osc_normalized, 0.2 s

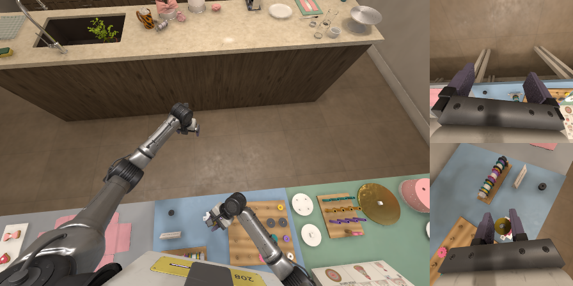R 118 7 225, -59 49 -64, 64 77 0, 31. L 543 202 273, 0 0 -100, 0 -100 0, 94. Base. Camera 215 8 1003, 36 5 -93, 15 -99 0

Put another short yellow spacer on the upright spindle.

[0.013, -0.006, -0.125, 0.032, 0.047, 0.002, 0.42, 0.000, 0.000, 0.000, 0.000, 0.000, 0.000, -1.00, 0.000, 0.000, 0.000]
